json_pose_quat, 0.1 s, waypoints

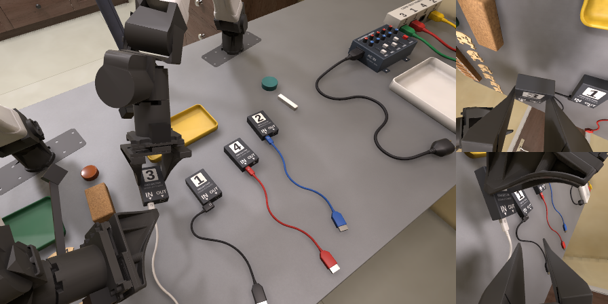R 399 -212 110, 10 82 -56, 35 50 79, 32. L 318 -158 73, 46 -43 -78, 33 89 -30, 44. Camera 617 -242 535, -43 40 -81, 69 73 0
{"right": {"position": [0.399, -0.212, 0.110], "rotation": [0.038, -0.180, -0.865, -0.466], "gripper": 0.032}, "left": {"position": [0.318, -0.158, 0.073], "rotation": [0.271, 0.122, 0.934, -0.196], "gripper": 0.044}}

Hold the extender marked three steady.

{"left": {"position": [0.324, -0.158, 0.082], "rotation": [0.245, 0.085, 0.934, -0.246], "gripper": 0.034}}
